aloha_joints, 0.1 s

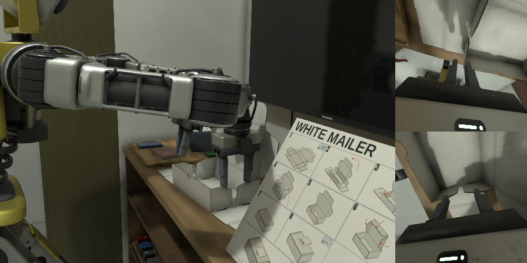R joints 83 43 -92 93 84 -83 -38, 478 -203 76, 1 0 -100, 100 -3 1, 58. L joints 86 13 -92 74 99 -93 60, 444 29 97, -25 1 -97, -3 -100 0, 18. Torso joints 350. Base. Camera -70 -965 414, 49 85 -22, 87 -50 1
[1.493, 0.227, -1.609, 1.298, 1.733, -1.627, 1.041, 0.16, 1.453, 0.754, -1.603, 1.627, 1.472, -1.454, -0.662, 0.53, 0.350, 0.000, 0.000, 0.000]

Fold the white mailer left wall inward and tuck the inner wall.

[1.521, 0.390, -1.615, 1.481, 1.638, -1.568, 1.058, 0.06, 1.431, 0.748, -1.617, 1.614, 1.465, -1.438, -0.666, 0.54, 0.350, 0.000, 0.000, 0.000]
